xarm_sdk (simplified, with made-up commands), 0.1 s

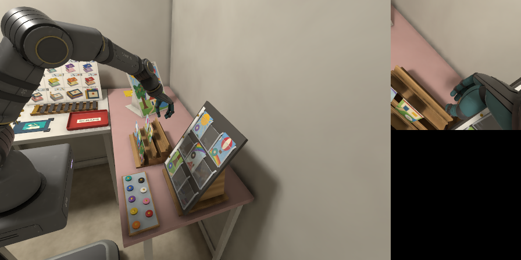R 525 226 207, -14 1 -99, 99 -3 -14, 17, tips 12 24 104, 17 54 105, 3 53 105. Base. Camera 333 -450 611, 39 73 -56, 91 -40 11
arm.set_servo_cartesian([525.4, 225.5, 206.8, -171.8, -0.3, 88.3])
arm.set_gripper_position(179)
arm.move_thumb(12.2, 24.1, 104.1)
arm.move_index(17.2, 54.0, 105.3)
arm.move_middle(3.1, 53.5, 105.4)
base.move(0.0, 0.0, 0.0)

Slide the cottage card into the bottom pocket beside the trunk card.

arm.set_servo_cartesian([498.0, 261.9, 168.3, -170.0, 0.2, 89.3])
arm.set_gripper_position(180)
arm.move_thumb(12.2, 24.3, 104.1)
arm.move_index(17.2, 53.8, 105.2)
arm.move_middle(3.1, 53.7, 105.5)
